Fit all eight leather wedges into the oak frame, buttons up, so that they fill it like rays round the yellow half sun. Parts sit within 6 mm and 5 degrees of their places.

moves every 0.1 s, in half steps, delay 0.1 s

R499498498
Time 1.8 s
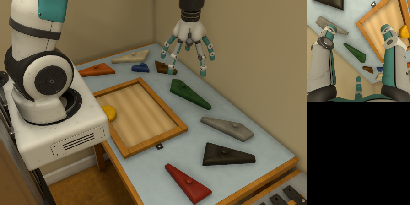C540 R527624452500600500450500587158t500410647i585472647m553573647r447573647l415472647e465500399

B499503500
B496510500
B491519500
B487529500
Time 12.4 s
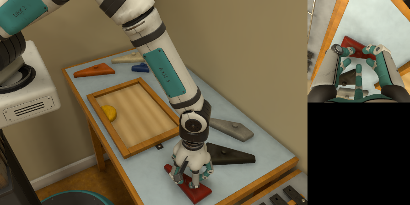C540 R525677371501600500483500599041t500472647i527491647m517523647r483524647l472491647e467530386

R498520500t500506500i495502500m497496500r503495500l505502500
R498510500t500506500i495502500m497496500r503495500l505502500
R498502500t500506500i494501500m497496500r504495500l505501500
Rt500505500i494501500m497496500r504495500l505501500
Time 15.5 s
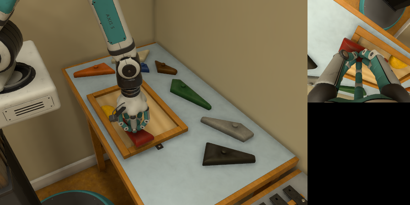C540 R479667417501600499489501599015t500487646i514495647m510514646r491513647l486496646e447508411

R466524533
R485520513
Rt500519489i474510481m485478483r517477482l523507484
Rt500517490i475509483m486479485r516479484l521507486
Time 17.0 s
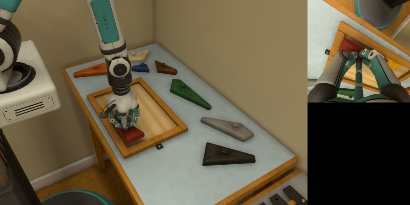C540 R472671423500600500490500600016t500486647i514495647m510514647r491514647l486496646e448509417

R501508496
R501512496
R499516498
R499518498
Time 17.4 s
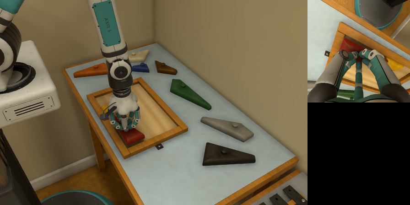C540 R473673423500600500492500600016t500486647i514495647m510514647r491514647l486496646e450511417

R497518497
R495516495
R495512495
R497508495
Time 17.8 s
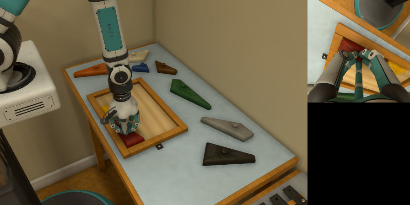C540 R472677422500600500492500600016t500486647i514495647m510514647r491514647l486496646e454514418

R499506498
hold
Rt501519488i474511480m484478482r517477481l522507484
Rt501521486i471512477m483476479r519475478l525508481
Rt501523484i468513474m481473476r520473475l528509478
Rt500512493i483507489m490485490r511485490l515505491
R499498498t500499500i500500501m500500501r500500501l500500501
Ri501500500r500501500l499500500
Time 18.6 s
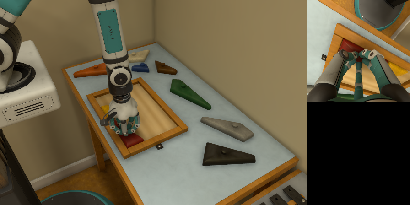C540 R472678422500600500492500600016t500486647i514495647m510514646r491514647l486496646e455515418

Rm500501500
Rt500500499i500500499m500500499r500500499l500500499
Rt500499499i501500499m501501499r500500499l499500499
R500488500t500495499i505499499m503504499r497503499l496499499
R498466500t500491500i509497499m505507499r495506499l491497500
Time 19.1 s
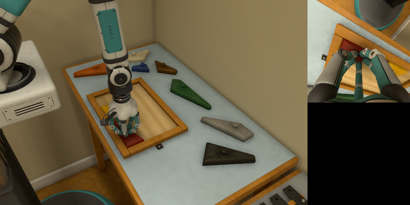C540 R472678422500600500492500600021t500484647i517495647m511516647r489516648l484495646e455515418

R497452514500494500500t500489501i510497500m506509500r494508500l489496501
R497450538500486500500t500489500i510497500m507509500r494508500l489496501
R499462574500472500500i507498500
R499478602500460500500t500496500m502503501
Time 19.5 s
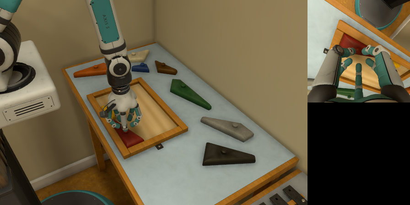C540 R472670426501600500487500599041t500472647i527492647m517524646r483523647l473491647e446509419

R498490621500454500500i502499500m500500501
R498498625500452502500
R498500625501450502500m499499500
R498500625502450500500
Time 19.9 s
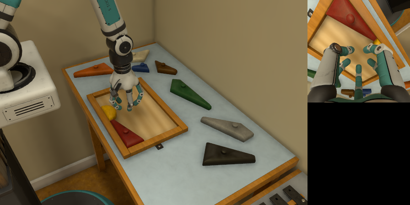C540 R472667450501600499457502590049t500468647i531490647m519526647r481526647l470490647e441509432

R498498625502450500500
R498498625502452500500
R499500625502452500500
R499500625501450502500
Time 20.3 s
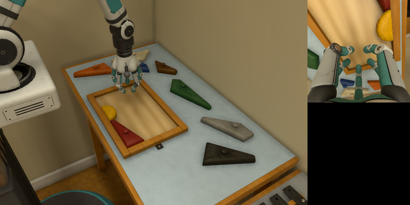C540 R471667477501600499427502569048t500468647i531490647m519526647r481526647l469490647e438513445

R498498623501450502500
R498498623502452500500
R498498623502452500500
R498498623502452500500
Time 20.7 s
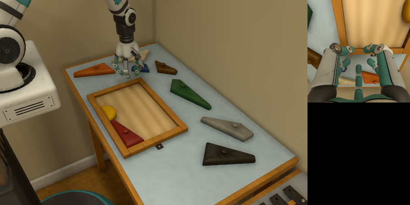C540 R471667504500600499408501538048t500468647i531490647m519526647r481526647l469490647e436521457

R500498623502452500500
R500498623502452500500
R498498623502450500500
R498498623502450500500
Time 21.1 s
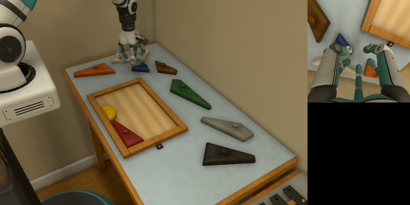C540 R470667528500600499400500507048t500468647i531490647m519526647r481526647l469490647e434533469

R497502618502454500500
R499510611504458501500
R500520588504466499500
R500532553502478499500
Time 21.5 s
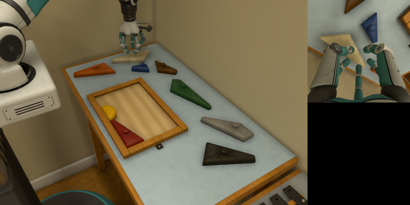C540 R470668557500600499405499469048t500468647i531490647m519526647r481526647l469490647e433551479

R498530524502490499500
R499516506
R500500500502500500500
hold
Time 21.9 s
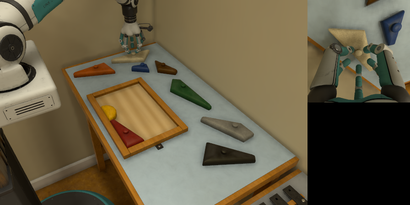C540 R470674565500600499409500459048t500468647i531490647m519526647r481526647l469490647e433562483

hold
R501508496t500504500i497501500m498497500r502497500l503501500
R501518494t500505500i495501500m497495500r503496500l505502500
R501524494t500505500i495501500m497495500r503496500
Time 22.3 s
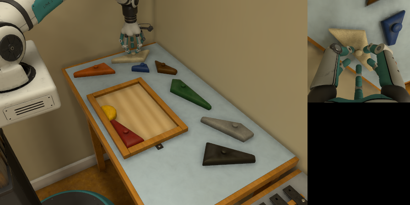C540 R470675565500600500409500459047t500469647i530490647m519525647r482525647l470490647e433563483

R500522498t500505500i495502500m496495500r503496500l505502500
R499518498t500505500i495502500m496495500r503496500l505501500
R499510498t500505500i495502500m496495500r503496500l505501500
Rt500505500i495502500m496495500r503495500l506502500
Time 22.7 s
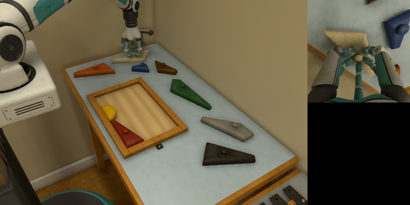C540 R470680565500600499409500459033t500476647i524492647m514519647r485520647l476492647e433567484

Rt500505500i495502500m496495500r503495500l505502500
Rt500505500i495502500m496495500r503495500l506502500
Rt500505500i495502500m496495500r504495500l506502500
Rt500500499i495502499m499499499r504495499l506502499
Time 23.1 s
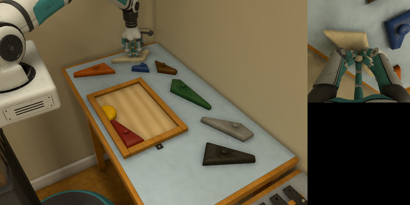C540 R470680565500600500409500459021t500482647i518494647m510514647r489515647l482494647e433567484

Rt500500499i499500499r503497499l501500499
Rt500511494i487504492m491487491r508489492l514504491
R499502496t500520489i475508483m483477482r514480483l525508483
Rt500526484i467510475m479471474r519474475l532511475
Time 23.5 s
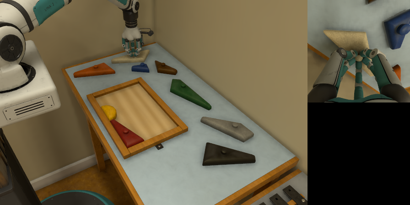C540 R470680565500600500409500459017t500482647i517495647m510513647r491512647l485495647e433567484

Rm480472475l531510476
Rr518474476
Ri469509476
Rm481472475
hold
R499496496
R499480496
R499458496
R500438490
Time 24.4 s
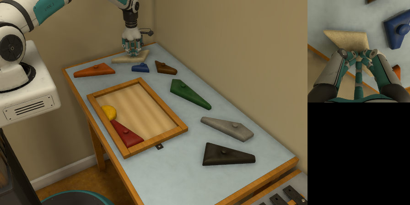C540 R470680565500600499409500459014t500484646i516496646m508512646r492512646l486496646e433566484

R502434476500504500500
R505446442500510500500
R509464410500514500500
R510480385500518500500
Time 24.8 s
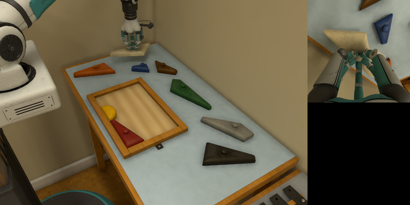C540 R471668559500600500408500462014t500484646i516496646m508512646r492512646l486496646e433552480

R512492378500520500500
R513498374500522500500i468508476m482471475
R513498376498522500500
R511496375498522501500
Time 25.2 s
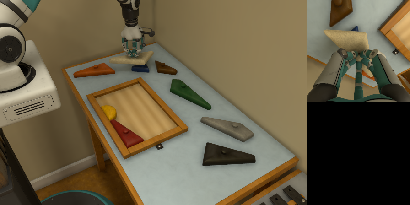C540 R473666538500600501404500473014t500484646i516496646m508512646r492512646l486496646e435534469

R511496375498520501500
R513498374500520500500
R513498374500520500500
R511498375498522500500
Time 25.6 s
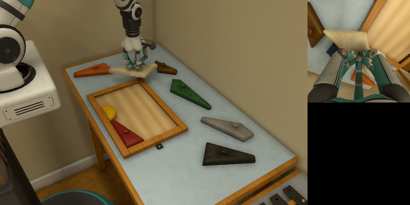C540 R476666512500600500401500489014t500484646i516496646m508512646r492512646l486496646e438523457

R511498375498522500500
R513498376498520500500
R513496374500520500500
R513498376500520500500i468507476m483471476l531509477
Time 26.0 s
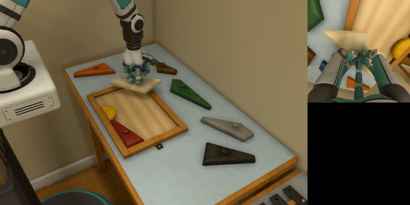C540 R479666482500600500400500507014t500484646i516496646m508512646r492511646l486496646e441516445

R513498376498522500500
R513498376498522500500
R511498375498520500500
R511504383498518500500
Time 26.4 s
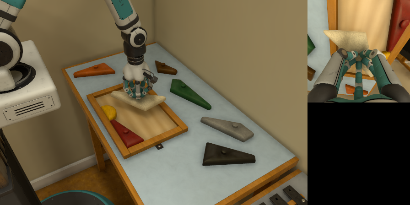C540 R482666456500600501403500523014t500484646i516496646m508512646r492511646l486496646e444511432

R510510396498518500500
R510518424498514500500
R505524454
R503518480500502500500
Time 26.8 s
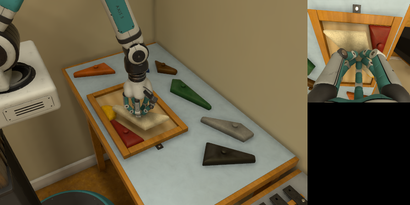C540 R485668434500600500406500535014t500484646i516496646m508512646r492511646l486496646e448511422

Rm484471476r517474477
hold
R498498500498500500500
hold
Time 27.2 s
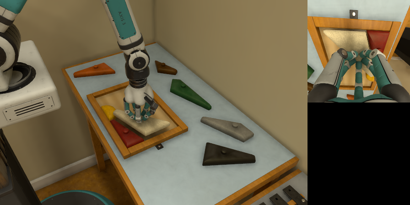C540 R485670432500600500407500536014t500484646i516496646m508512646r492511646l486496646e451512421

hold
R498502500
R498506500
R500512500
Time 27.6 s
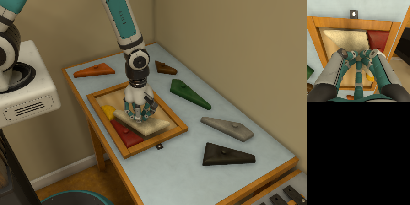C540 R485671432500600500407500536014t500484647i516496646m508512646r492511646l486496646e451513421

R500518498i467507475r516474477l531508476
R499520498
R497520495
R497516495
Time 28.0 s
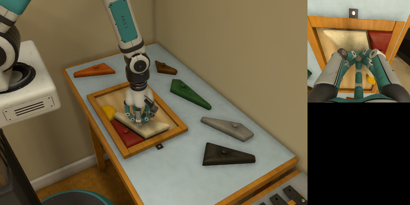C540 R485674432500600500407500536014t500483647i516496646m508512646r492511646l486495646e454515422

R497514493
R497510495
R499508498
hold
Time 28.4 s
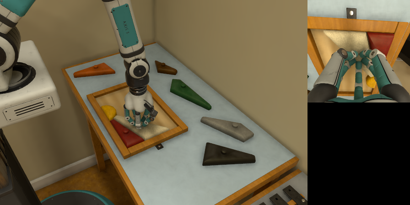C540 R485678431500600500407500536014t500483647i516496646m508512646r492511646l486495646e457518423

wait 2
Rt501525483r516475478
Rt500513493i481503489m492484490r509486490l517505490
R499500498t500500501i499500500m500499500r500499500l501500500
Rt500499500i501500500m500501500r499500500l499500500
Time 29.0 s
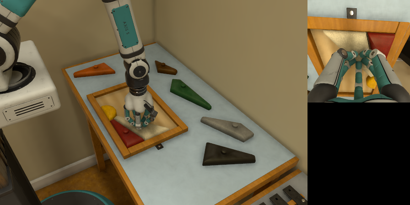C540 R485678431500600499407500536014t500483647i516496646m508512646r492511646l486495646e457518423

R499500498r500500499
Rt500499499i500500499m500500499r500500499l500500499
Rm501500499r500500499l500500499
R497488497t500495499i504498499m503504499r497504499l496498499
R497468497t500491500i509496500m507508500r494509500l491497500
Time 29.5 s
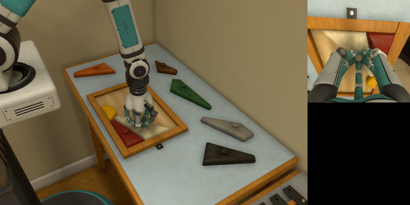C540 R485678431500600500407500536019t500481647i518495646m509514647r490513646l483495647e457518423

R508452510t500489500i511495500m508510500r492510500l488496500
R523448532502498500500t500491501i510496501m507509501r493509501l489496501
R544458559500496500500t500495500i505498500
R563476582500494500500i502499500l497499500
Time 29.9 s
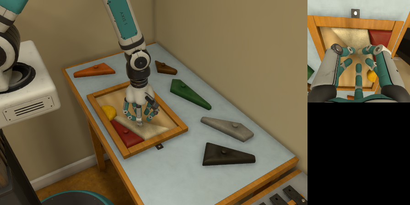C540 R487670434500600500406500535042t500470647i528491646m517523646r483523646l473491646e451513422

R574490597500492500500l499500500
R579496603502490500500
R576498604502490500500
R577498602502492500500
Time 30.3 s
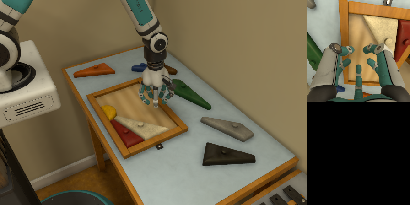C540 R500667451500600499405500531048t500468646i530490646m519526647r481525646l470490646e453518431

R577498602500492498500
R577498602500492498500
R573502599502492499500
R571512593502492499500
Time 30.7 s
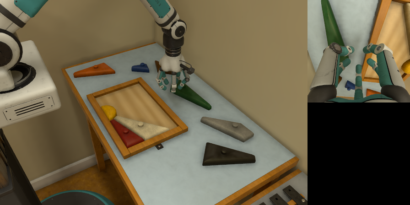C540 R518667477500600499403500524048t500468646i530490646m519526647r481525646l470490647e459529441

R555522572502494500500
R533534543
R514530518502498499500
hold
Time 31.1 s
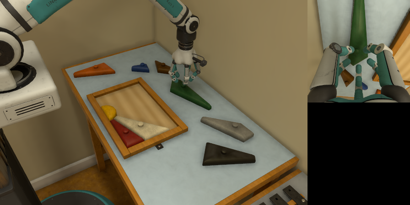C540 R530672493499600499402499520048t500468646i530490646m519526647r481525646l470490647e464544449

R500500498
hold
hold
hold
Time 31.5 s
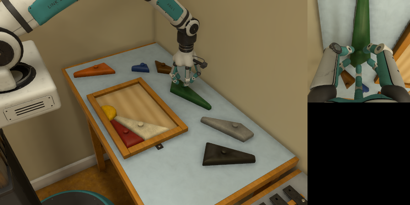C540 R531674494500600500402500519048t500468646i530490646m519526647r481525646l470490647e465546450

hold
R499496496
hold
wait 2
R501510496t500503500i498501500m498497500r502498500l503501500
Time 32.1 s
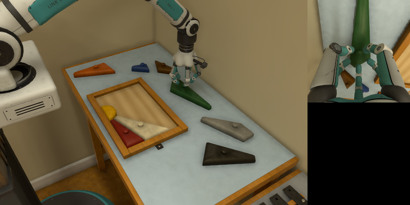C540 R531674494500600500402500519048t500468646i530490646m519526647r481525646l470490647e465546449

R501520496t500505500i496502500m497495500r503496500l505501500
R499526496l505502500
R499524498t500505500i496501500m496495499r503496500l505502500
R499520498t500505500i496501500m496495500r503496500l505502500
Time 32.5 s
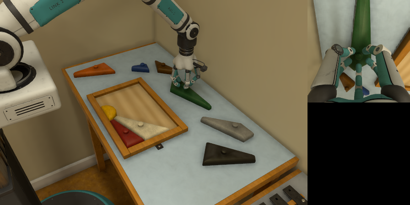C540 R531678493500600500402500519039t500473646i527492646m516522647r484522647l474492647e466548450

R500512498t500505500i496501500r503496500l505502500
Rt500505500i496501500m497496500r503496500l505502500
Rt500505500i496501500m497496500r503496500l505502500
Rt500505500i496501500m497496500r503496500l505501500
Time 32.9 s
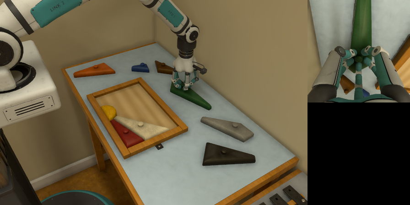C540 R531680494500600500402500519026t500479646i522493646m512517647r487517647l480494647e467551450

Rt500505500i496502500m497496500r503496500l505501500
Rt500505500i496502500m497496500r500499500l506502500
R499502496t500505500i496502500m499500499l501500499
Rt500499500i495501500r500500499
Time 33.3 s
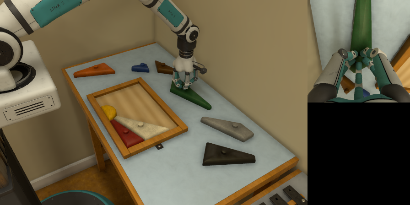C540 R531680494500600500402500519019t500484647i518495647m511514648r489515647l484495648e467551450

Rt500499499i495501500
Ri495501500
Rt500510495i489504493m493489493r508489493l513504493
Rt500519490i478507484m486480485r515479485l525508484
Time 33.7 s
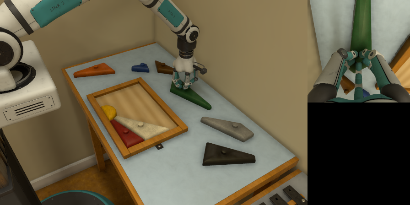C540 R531680493500600500402500519020t500484646i514495647m510515646r488516647l482494647e467550450

R498502500500500500500t500524485i470510475m481473477r521473476l533511475
Ri471510476
Rm481475477l531510476
R497496497
R497480497
R499460496
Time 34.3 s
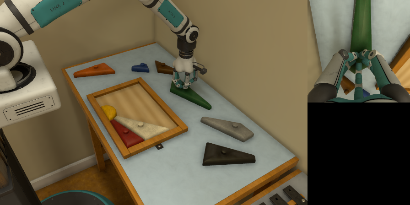C540 R531681493500600500402500519015t500487645i512496645m510513645r489515646l485495646e467551450

R497442493500506500500
R493438486500514500500
R486448474500532500500
R477466460500550500500
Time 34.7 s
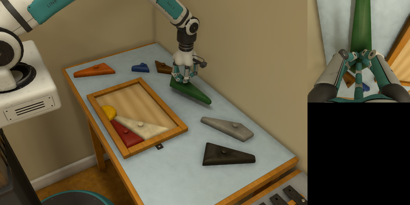C540 R530671492500600500403500524015t500487645i512496645m510513645r489515646l485495646e464543448

R470480452500562500500
R467488447500568500500
R466494445500572502500i472510478m480475477
R468496445500572502500
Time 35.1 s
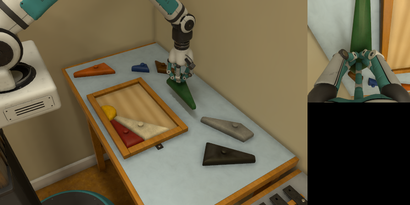C540 R525666483501600500422500562015t500487645i512496645m510513645r489515646l485495646e461533443

R468496445500572500500
R468496445500572500500
R466498445500572502500
R466498445500572502500
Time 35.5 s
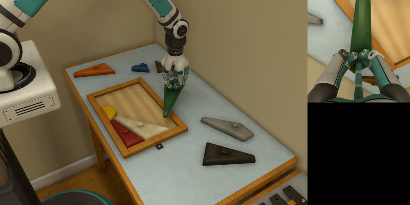C540 R518665472501600500465500594015t500487645i512496645m510513645r489515646l485495646e458526438

R468498445500572500500
R466498445498572500500
R466498445498572501500
R468498445500572502500
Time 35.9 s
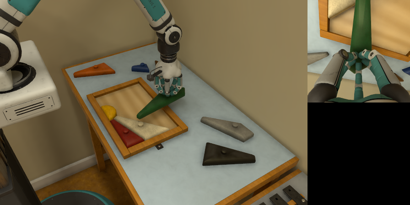C540 R511665460501600500517500599015t500487645i512496645m510513645r489515646l485495646e456521433

R468500445500572500500i473510478m479476476
R467502447500572500500
R467506449500568500500
R472510454500560500500
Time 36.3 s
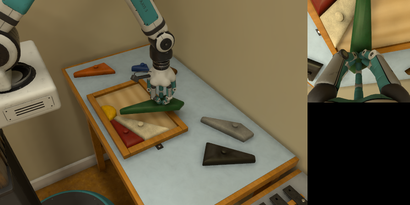C540 R504666449500600500565500576015t500487645i512496645m509513645r489515646l485495646e454517428

R480516464500546500500
R485520476500530500500
R493514488500514502500
R497504495
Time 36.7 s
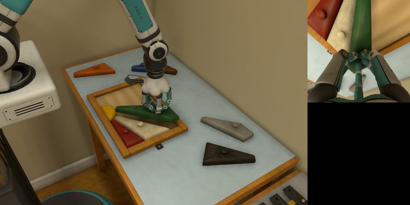C540 R500669442500600500587500549015t500487645i512496645m509513645r489515646l485495646e454517425

R499498498500500500500
hold
hold
R500502500
